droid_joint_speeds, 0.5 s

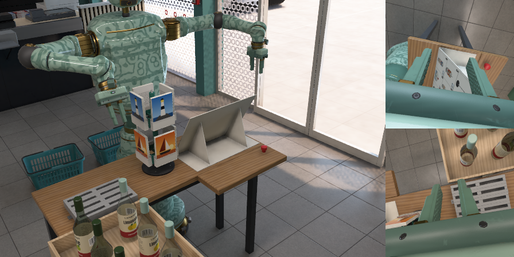R joints 111 62 -111 111 -129 76 33, 519 -313 1145, 48 -1 -88, 0 -100 1, 26. L joints 88 94 -88 94 -124 106 57, 336 584 1098, -1 1 -100, 100 0 -1, 56. Torso joints 440. Base. Camera 1745 -848 1772, -73 51 -46, 59 81 -3

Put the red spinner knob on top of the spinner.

[0.00, 0.00, 0.00, 0.00, 0.00, 0.00, 0.00, 0.77, 0.00, 0.00, 0.00, 0.00, 0.00, 0.00, 0.00, 0.50, 0.000, -0.005, 0.028, -0.193]
